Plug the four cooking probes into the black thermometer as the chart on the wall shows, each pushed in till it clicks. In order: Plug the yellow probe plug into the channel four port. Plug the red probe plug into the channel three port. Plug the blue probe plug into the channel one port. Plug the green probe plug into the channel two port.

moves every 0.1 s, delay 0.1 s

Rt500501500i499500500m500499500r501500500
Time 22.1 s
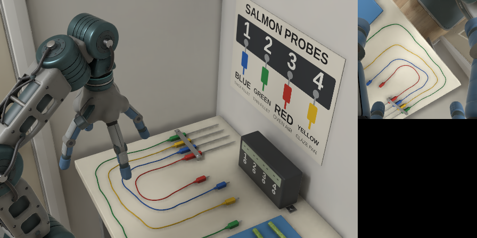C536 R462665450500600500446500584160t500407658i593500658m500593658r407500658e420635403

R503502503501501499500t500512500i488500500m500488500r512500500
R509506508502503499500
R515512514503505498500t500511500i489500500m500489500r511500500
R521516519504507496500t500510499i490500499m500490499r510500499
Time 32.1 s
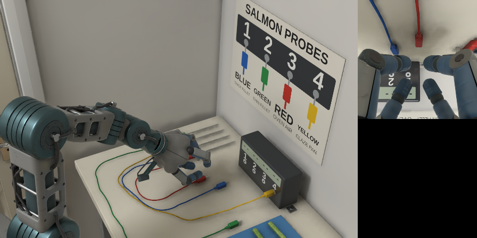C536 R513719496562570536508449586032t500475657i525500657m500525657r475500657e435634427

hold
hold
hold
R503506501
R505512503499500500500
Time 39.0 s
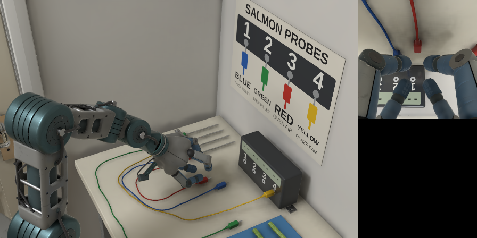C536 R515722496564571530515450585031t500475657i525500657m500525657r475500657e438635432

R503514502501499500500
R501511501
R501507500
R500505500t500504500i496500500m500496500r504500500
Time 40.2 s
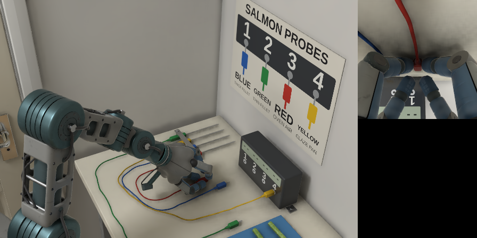C536 R517729497564571531514450585016t500481657i520500657m500516656r484500656e441636436

Ri474500485r520500488
Rt500510495i483500491m500493496r507500496
Rt500505498i490500495m500500501r499500500
R500497500
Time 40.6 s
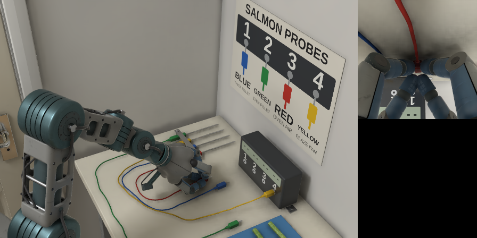C536 R517729497564571531514450585008t500483656i519500656m500510652r490500653e441636436

R501492500m500499500r501500500
R503484497r502500499
R506478493
R513475487
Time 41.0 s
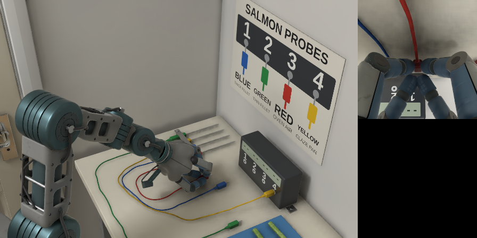C536 R517725496564571531514450585010t500482657i519500657m500511654r488500653e439635432

R522476482499499501500
R531481476
R538488474500499501500
R540497477500499501500i490500496m500499499r501500499
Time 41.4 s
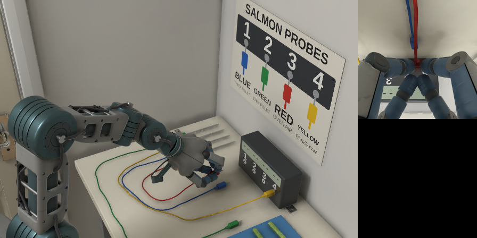C536 R527716488563572531514451586010t500482657i519500657m500511654r489500653e441635426

R540504482500499501500i489500495m500498498r503500498
R535508490500499501500t500508496i486500493m500495497r505500497
R529510497500499500500t500510495i484500492m500493496r507500496
R521509502t500511494i481500490m500491495r510500495
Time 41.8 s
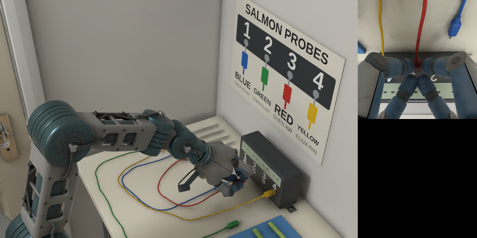C536 R543718482561573531514451586010t500482656i519500657m500511653r489500653e450638427

R513507504t500513493i478500488m500488493r512500493
R506503503t500511495i480500490m500491495r509500495
R502501501t500506498i488500494m500498499r502500499
Rt500505498i490501495m500499500r501500500
